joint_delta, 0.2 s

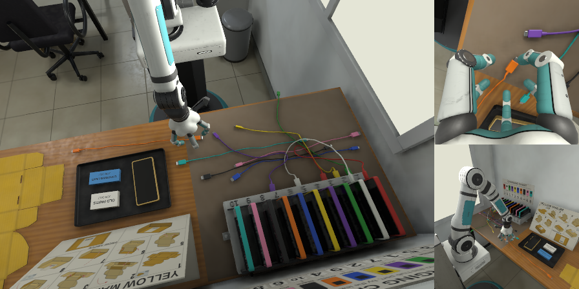R joints 0 18 134 13 28 13, 433 27 856, 1 10 -99, 91 -42 -4, 74, tips 0 -45 146, 42 -14 146, 26 36 146, -26 36 146, -42 -13 147. Torso joints 654. Base. Camera 803 66 1599, -38 6 -92, 20 98 -2

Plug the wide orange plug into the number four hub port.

R455489497383512648501t500501500i501500500m500501500r500500500l500500501 B500500500
